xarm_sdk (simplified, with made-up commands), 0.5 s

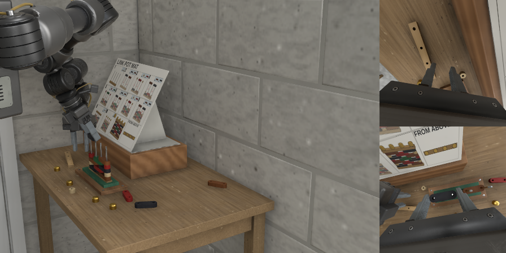R 510 -22 151, 43 -20 -88, -42 -91 0, 64. L 592 122 56, 0 0 -100, 43 -90 0, 34. Camera -582 -1118 589, 81 53 -26, 54 -84 -1
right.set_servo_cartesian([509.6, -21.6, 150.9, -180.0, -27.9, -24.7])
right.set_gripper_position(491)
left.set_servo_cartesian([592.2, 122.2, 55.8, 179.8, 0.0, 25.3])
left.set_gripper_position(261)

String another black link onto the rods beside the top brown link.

right.set_servo_cartesian([509.6, -21.8, 134.9, -180.0, -27.9, -24.7])
right.set_gripper_position(407)
left.set_servo_cartesian([592.2, 121.8, 55.9, 179.9, 0.0, 25.3])
